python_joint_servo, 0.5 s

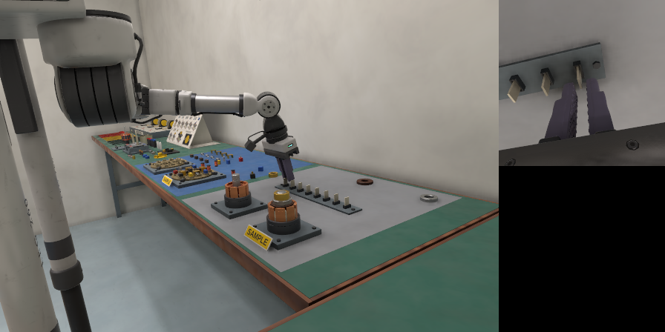R joints -82 87 97 105 102 72 150, 722 246 36, 24 2 -97, -9 100 0, 12. Torso joints 618. Base. Camera 224 -599 305, 40 89 -23, 90 -42 -8
arm.servo_j([-1.428, 1.513, 1.696, 1.829, 1.784, 1.250, 2.616])
arm.gripper.move(0.012)
torso.move(0.618)
base.move(0.000, 0.000, 0.000)

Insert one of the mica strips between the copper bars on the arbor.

arm.servo_j([-1.429, 1.513, 1.697, 1.830, 1.785, 1.249, 2.616])
arm.gripper.move(0.000)
